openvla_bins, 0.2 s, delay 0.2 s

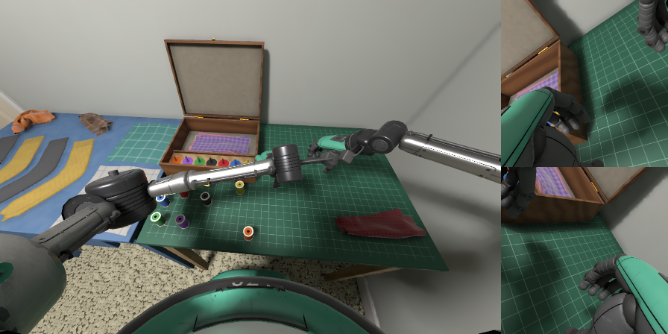R 236 -13 578, -2 61 79, -53 -68 51, 50, tips 15 14 125, 21 79 126, 4 80 125, -12 80 122, -28 82 109. L 74 31 542, 1 62 79, 14 78 -61, 50, tips 15 -15 124, 21 -79 126, 4 -79 125, -13 -80 122, -28 -82 109. Base. Head 0 48. Camera 549, 0 -61 -79

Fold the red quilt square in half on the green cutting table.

128 128 128 128 128 128 135 128 128 128 128 128 128 128 128 128 128 128 128 128 128 128 128 128 128 128 128 128 131 128 128 128 128 128 128 128 128 128 128 128 128 128 128 128 129 124 124 128 128
